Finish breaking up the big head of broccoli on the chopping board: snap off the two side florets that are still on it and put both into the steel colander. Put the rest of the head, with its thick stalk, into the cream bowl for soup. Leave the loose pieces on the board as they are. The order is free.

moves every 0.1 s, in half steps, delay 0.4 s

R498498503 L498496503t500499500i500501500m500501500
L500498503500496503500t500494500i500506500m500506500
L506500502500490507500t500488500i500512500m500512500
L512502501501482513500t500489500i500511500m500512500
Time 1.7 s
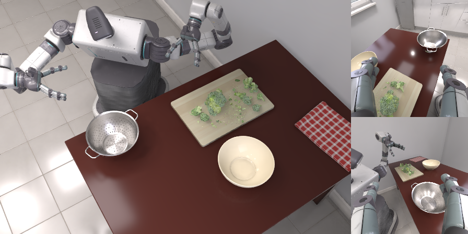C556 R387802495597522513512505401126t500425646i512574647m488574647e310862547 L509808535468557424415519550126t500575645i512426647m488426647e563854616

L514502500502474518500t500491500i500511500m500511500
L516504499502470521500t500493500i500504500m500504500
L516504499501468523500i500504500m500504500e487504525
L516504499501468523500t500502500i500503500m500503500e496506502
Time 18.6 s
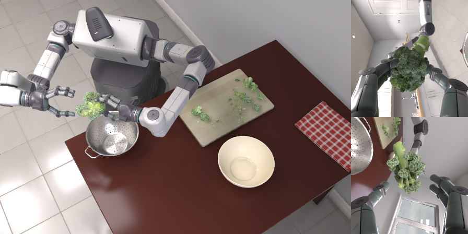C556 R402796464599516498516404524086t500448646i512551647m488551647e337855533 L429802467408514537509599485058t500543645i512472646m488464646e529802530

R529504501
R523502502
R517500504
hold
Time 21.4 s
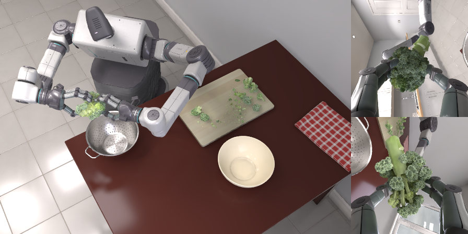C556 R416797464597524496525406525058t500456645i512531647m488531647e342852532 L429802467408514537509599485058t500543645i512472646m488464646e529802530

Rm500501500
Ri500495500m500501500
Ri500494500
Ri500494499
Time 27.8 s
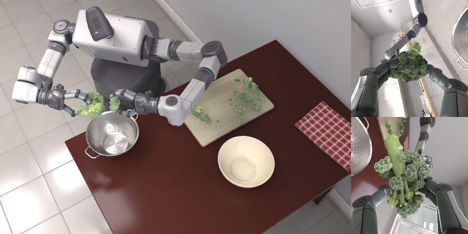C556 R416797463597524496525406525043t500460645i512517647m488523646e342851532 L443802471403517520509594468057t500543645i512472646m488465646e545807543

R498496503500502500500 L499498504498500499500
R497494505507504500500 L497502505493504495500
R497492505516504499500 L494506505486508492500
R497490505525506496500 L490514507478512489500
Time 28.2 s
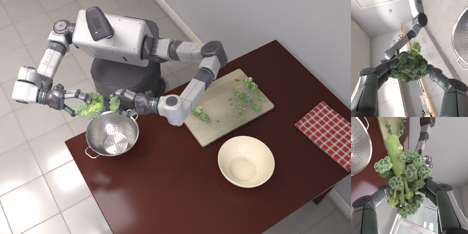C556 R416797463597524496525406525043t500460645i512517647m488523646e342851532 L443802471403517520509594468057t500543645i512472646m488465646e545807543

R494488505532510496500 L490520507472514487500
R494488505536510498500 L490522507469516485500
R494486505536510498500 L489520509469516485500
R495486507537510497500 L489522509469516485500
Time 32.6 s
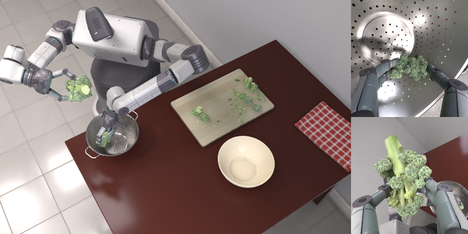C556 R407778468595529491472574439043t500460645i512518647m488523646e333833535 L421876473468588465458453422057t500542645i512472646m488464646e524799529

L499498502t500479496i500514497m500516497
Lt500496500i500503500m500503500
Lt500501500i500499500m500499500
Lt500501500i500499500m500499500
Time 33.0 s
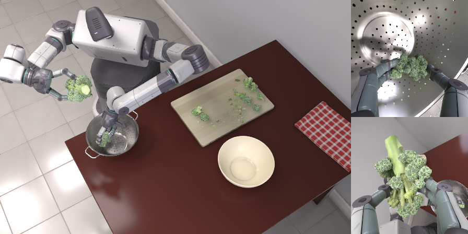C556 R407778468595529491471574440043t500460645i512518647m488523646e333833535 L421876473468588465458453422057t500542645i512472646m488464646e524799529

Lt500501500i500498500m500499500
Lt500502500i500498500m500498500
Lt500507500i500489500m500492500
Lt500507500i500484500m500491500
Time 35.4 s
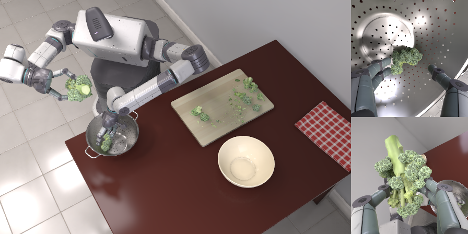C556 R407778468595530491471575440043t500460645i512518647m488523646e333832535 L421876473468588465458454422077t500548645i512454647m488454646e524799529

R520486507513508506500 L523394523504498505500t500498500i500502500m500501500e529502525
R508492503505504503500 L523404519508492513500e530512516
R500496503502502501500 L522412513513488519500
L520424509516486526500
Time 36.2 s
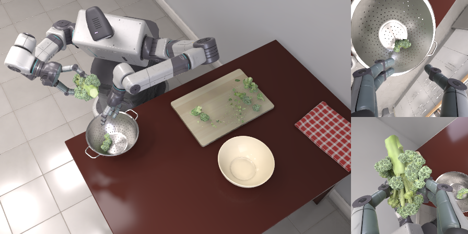C556 R415774469590542486457579457043t500460645i512518647m488523646e338822536 L429842480462586467467454418063t500540645i512460647m488460646e536798541

L517442504516484529500
L518442506518484530500
L518442506518484530500
L518442506517484527500
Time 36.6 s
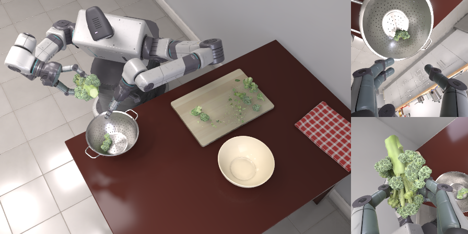C556 R415774469590542486457579457043t500460645i512518647m488523646e338822536 L433830481448581473485460409063t500540645i512460647m488460646e543803544

L517442504517486527500e513522502
L515444506516486529500e514526500
L515446506518484530500
L517442507518484530500
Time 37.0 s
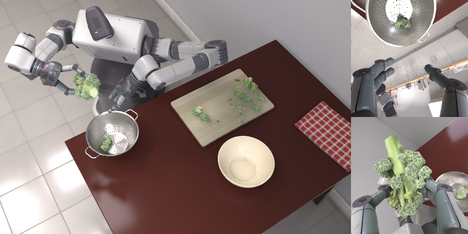C556 R415774469590542486457579457043t500460645i512518647m488523646e338822536 L437818481434571475504471404063t500540645i512460647m488460646e548808547

L518442506518484530500
L518442506516484529500
L517442504516484529500
L515444506516486529500
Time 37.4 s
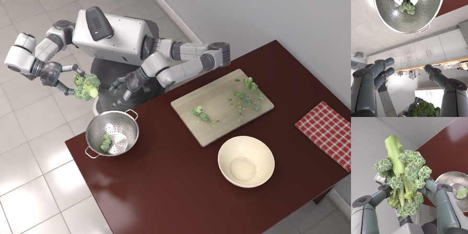C556 R415774469590542486457579457043t500460645i512518647m488523646e338822536 L440807482423560476519485403063t500540645i512460647m488460646e552813549

L514442508518486530500
L517442507518484530500
L517444507517484527500
L517442507516484529500
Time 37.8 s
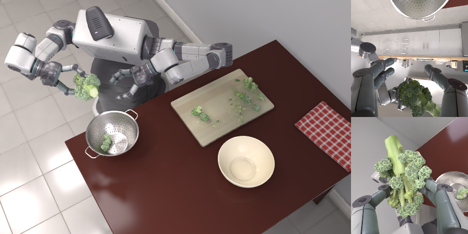C556 R415774469590542486457579457043t500460645i512518647m488523646e338822536 L444795482415546473532503405063t500540645i512460647m488460646e555816552

L514444508516484529500
L514444508518484530500
L511446505517486527500
L488452496514486525500
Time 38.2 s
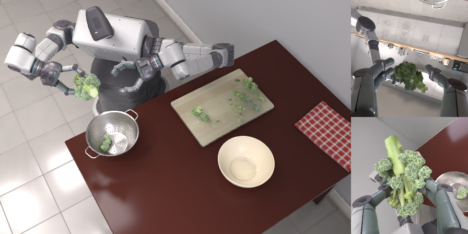C556 R415774469590542486457579457043t500460645i512518647m488523646e338822536 L448783483410531468540523411063t500540645i512460647m488460646e557819554

L463462486512488521500e484478484
L454480482e481474479
L460494484502498504500
L477496494
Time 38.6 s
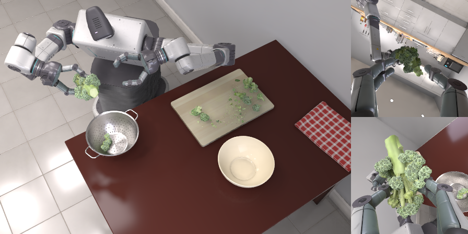C556 R415774469590542486457579457043t500460645i512518647m488523646e338822536 L451772483409516461542542420063t500540645i512460647m488460646e559820557

hold
Ri500474489 L499496504499500502500
R498496503
hold
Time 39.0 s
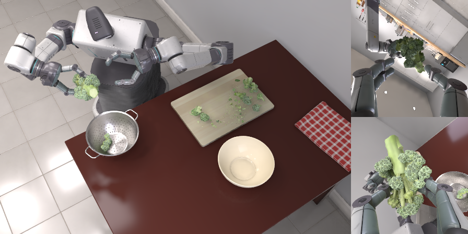C556 R415774469590542486457579457043t500460645i512518647m488523646e338822536 L444767479410511457542551425063t500540645i512460647m488460646e556815554

hold
hold
hold
hold
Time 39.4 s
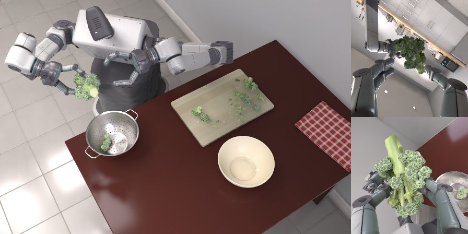C556 R415774469590542486457579457043t500460645i512518647m488523646e338822536 L443767479410510457542551425063t500540645i512460647m488460646e556815554

hold
hold
hold
L497496505
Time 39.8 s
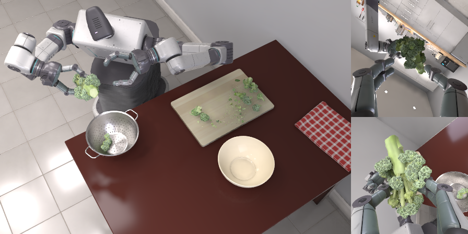C556 R415774469590542486457579457043t500460645i512518647m488523646e338822536 L443767479410510457542551425063t500540645i512460647m488460646e556815554

hold
hold
hold
hold
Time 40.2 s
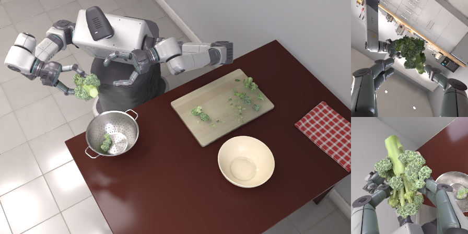C556 R415774469590542486457579457043t500460645i512518647m488523646e338822536 L443767479410510457542551425063t500540645i512460647m488460646e556815554

hold
L481496496501498498500
L461496489501496496500
L449496486499496494500
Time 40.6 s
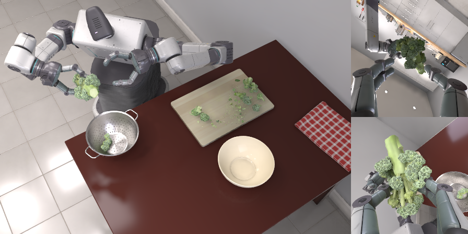C556 R415774469590542486457579457043t500460645i512518647m488523646e338822536 L443767479410510457542551425063t500540645i512460647m488460646e555815554

L452496485500496497500
L460498487
L468498487498498499500
L471500489
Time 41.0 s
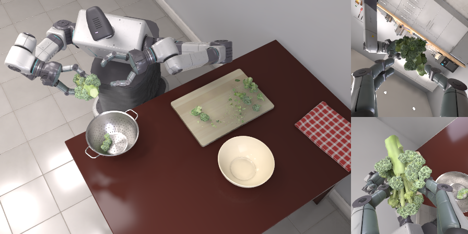C556 R415774469590542486457579457043t500460645i512518647m488523646e338822536 L439767478411511456543551425063t500541645i512460647m488460646e554812553

L474500491
L482500497
hold
hold
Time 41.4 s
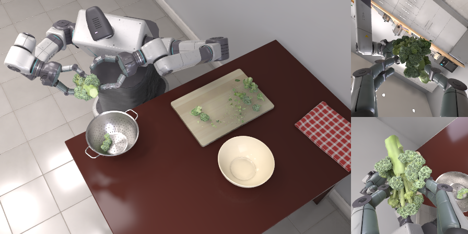C556 R415774469590542486457579457043t500460645i512518647m488523646e338822536 L431767474412512454546550426063t500540645i512460647m488460646e549805551

hold
hold
hold
Lt500495500i500505500m500505500
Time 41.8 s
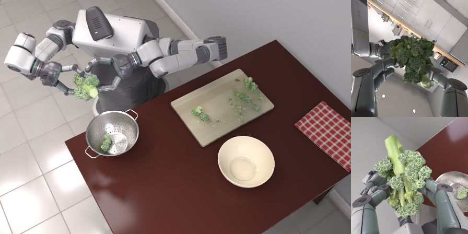C556 R415774469590542486457579457043t500460645i512518647m488523646e338822536 L427768472412513454546549426063t500540645i512460647m488460646e547804549

hold
Lt500495500i500505500m500505500
Lt500495500i500505500m500505500
Lt500495500i500505500m500505500
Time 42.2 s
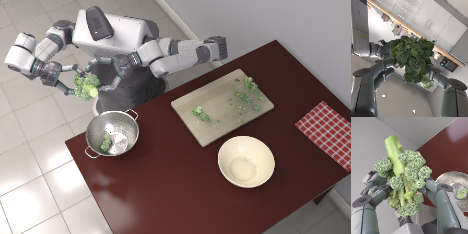C556 R415774469590542486457579457043t500460645i512518647m488523646e338822536 L427768472412512454546549426063t500540645i512460647m488460646e547804549

Lt500495500i500505500m500505500
Lt500496500i500505500m500505500
Lt500496500i500506500m500505500
Lt500496500i500506500m500505500
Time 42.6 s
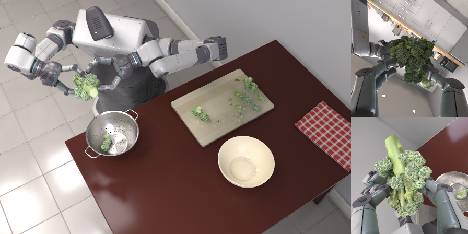C556 R415774469590542486457579457043t500460645i512518647m488523646e338822536 L427768472412512454546549426052t500535645i512466647m488465646e547804549

Lt500496500i500506500m500505500
Lt500501500i500501499m500505500
Li500500499m500505500
Lm500505500
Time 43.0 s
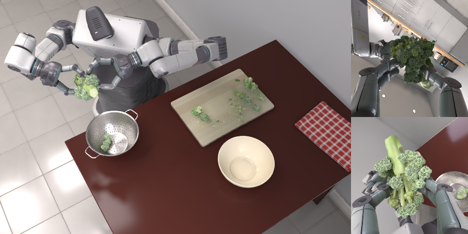C556 R415774469590542486457579457043t500460645i512518647m488523646e338822536 L427768472412512454546549426041t500530645i512472647m488471647e547804549

Lm500505500
Lm500505500
Lm500505500
Lm500505500
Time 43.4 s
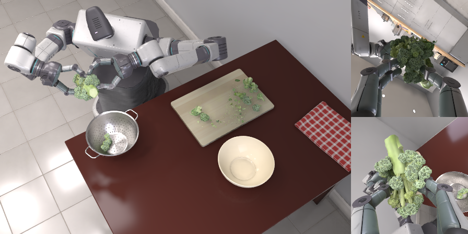C556 R415774469590542486457579457043t500460645i512518647m488523646e338822536 L427768472412512454546549426037t500529645i512473647m488477647e547804549

Lm500505500
Lm500505500
Lm500505500
Lm500505500
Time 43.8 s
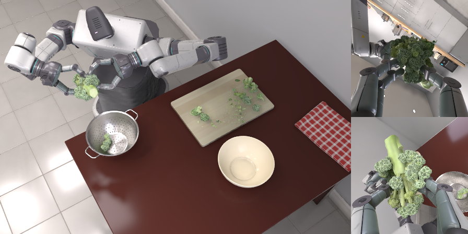C556 R415774469590542486457579457043t500460645i512518647m488523646e338822536 L427768472412512454546549426035t500530645i512473646m488483647e547804549

Lm500505500
Lm500505500
Lt500496499i500503499m500503498
Lt500487497i500510498m500509496
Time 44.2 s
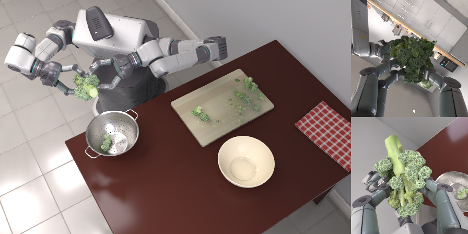C556 R415774469590542486457579457043t500460645i512518647m488523646e338822536 L427768472412512454546549426032t500530645i512473646m488488647e547804549

Lt500482495i500513497m500512494
Lt500481494i500514496m500514493
Lt500479492i500517495m500517491
Lt500477491i500519494m500519490
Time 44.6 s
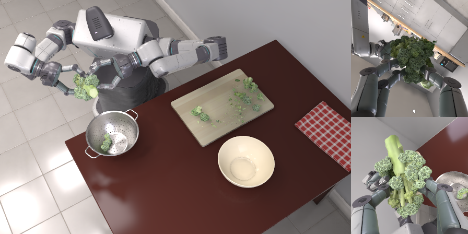C556 R415774469590542486457579457043t500460645i512518647m488523646e338822536 L427768472412512454546549426029t500529645i512474646m488492647e547804549

Lt500474489i500522492m500521488
Lt500471487i500524491m500523487
hold
hold
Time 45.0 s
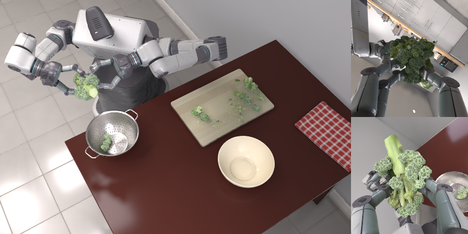C556 R415774469590542486457579457043t500460645i512518647m488523646e338822536 L427768472412513454546549426025t500526645i512475646m488493646e547804549

L508496503499502502500
L516498502499504502500
L523500499500504503500
L527500497499504504500
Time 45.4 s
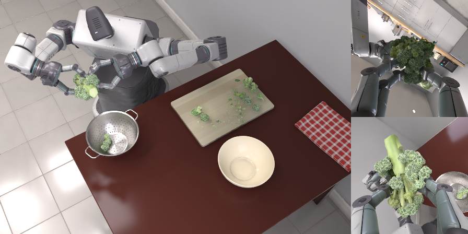C556 R415774469590542486457579457043t500460645i512518647m488523646e338822536 L427768472412513454546549426024t500525644i512476646m488493646e547804549

L530498496498504503500
Ri500473488m500475490 L531498498498504503500t500474488i500526489
L536498498t500474488i500525491
L540500496499502504500
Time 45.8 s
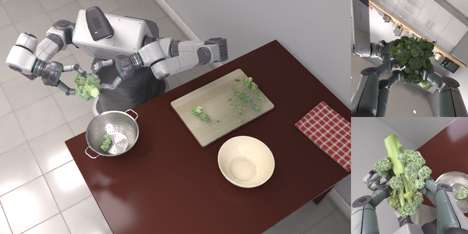C556 R416774469590542486456579457043t500460645i512517647m488523646e338822536 L429768472411512456544550425024t500524644i512475646m488492646e548806549

L532500500499504502500t500477490i500521493m500521489
L523504499499504502500t500482493i500516495m500517492
L526502499t500483493m500516492
L528502498500502500500
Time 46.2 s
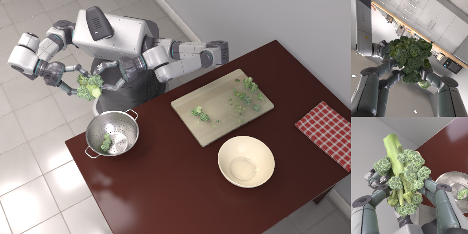C556 R416775469589543485455579458043t500459645i512517647m488522646e338822536 L433769471410510458541550424022t500522644i512475646m488492646e550810548

L519498501t500482493
L508498503
hold
hold
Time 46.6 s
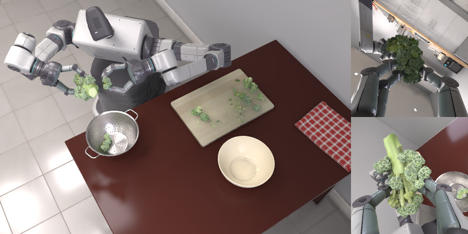C556 R415774469590542486457579457043t500460645i512517647m488522646e338822536 L440770470409508460538550422023t500523644i512475646m488492646e553815549

Li500515496m500515493
hold
hold
L497496505
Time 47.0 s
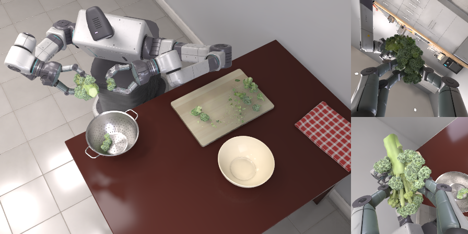C556 R415774469590542486457579457043t500460645i512517647m488522646e338822536 L443771470408508461538550422023t500524644i512475646m488492646e554816549

hold
hold
hold
Ri500473487m500475490
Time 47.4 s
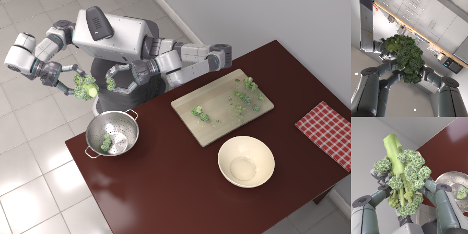C556 R415774469590542486457579457043t500460645i512517647m488522646e338822536 L443771470408508461538550422023t500524644i512475646m488492646e554816549

hold
hold
hold
hold
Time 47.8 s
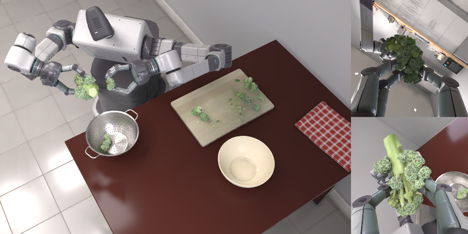C556 R415774469590542486457579457043t500460645i512517647m488522646e338822536 L442771470409508461538550422023t500524644i512475646m488492646e554816549

hold
hold
hold
hold
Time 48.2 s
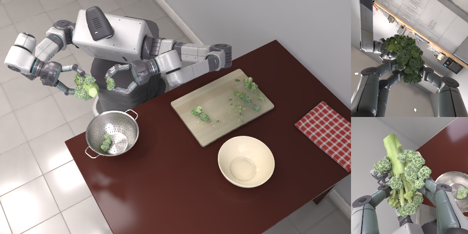C556 R415774469590542486457579457043t500460645i512517647m488522646e338822536 L442770470408508461538550422023t500524644i512475646m488492646e554816549

hold
hold
hold
Lt500481493m500514494
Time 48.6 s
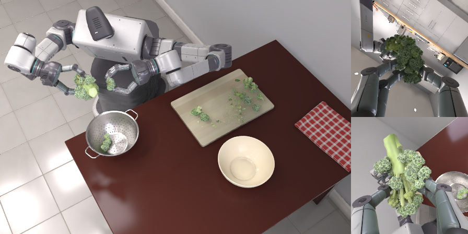C556 R415774469590542486457579457043t500460645i512517647m488522646e338822536 L442771470408508461538550422023t500524644i512475646m488492646e554816549

hold
hold
hold
hold
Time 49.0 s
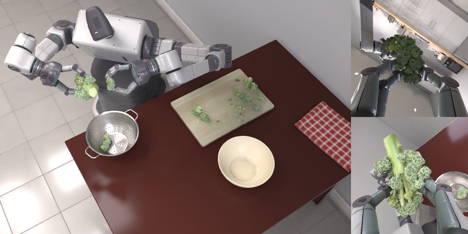C556 R415774469590542486457579457043t500460645i512517647m488522646e338822536 L442771470408508461538550422023t500524644i512475646m488492646e554816549

hold
hold
hold
hold
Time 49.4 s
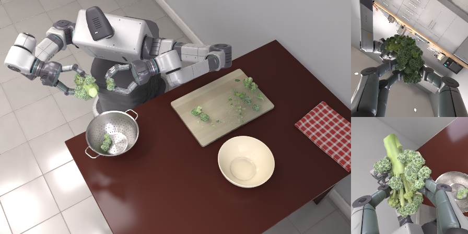C556 R415774469590542486457579457043t500460645i512517647m488522646e338822536 L442771470408508461538550422023t500524644i512475646m488492646e554816549

hold
hold
hold
hold
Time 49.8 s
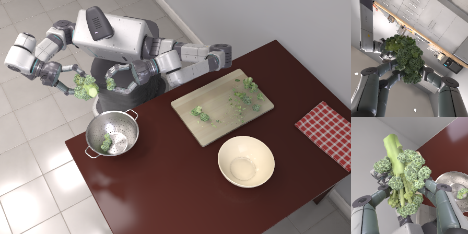C556 R415774469590542486457579457043t500460645i512517647m488522646e338822536 L442770470408508461538550422023t500524644i512475646m488492646e554816549

hold
hold
hold
hold
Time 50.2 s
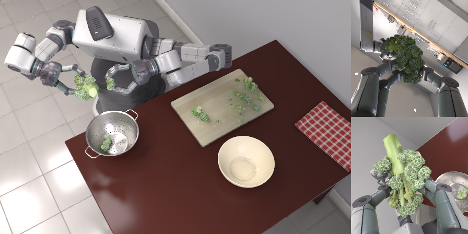C556 R415774469590542486457579457043t500460645i512517647m488522646e338822536 L442771470408508461538550422023t500524644i512475646m488492646e554816549

hold
Ri500472486
hold
hold
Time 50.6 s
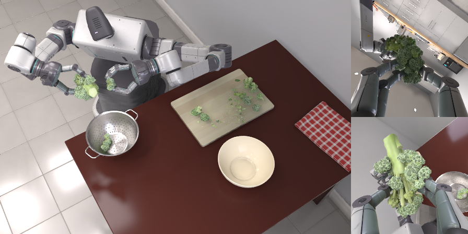C556 R415774469590542486457579457043t500460645i512517647m488522646e338822536 L442770470408508461538550422023t500524644i512475646m488492646e554816549

hold
hold
hold
hold
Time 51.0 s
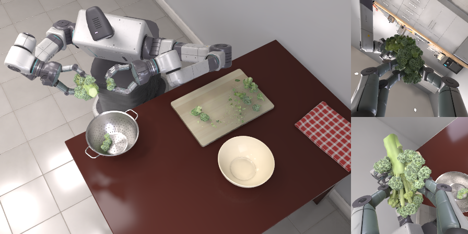C556 R415774469590542486457579457043t500460645i512517647m488522646e338822536 L442770470408508461538550422023t500524644i512475646m488492646e554816549

hold
hold
hold
hold
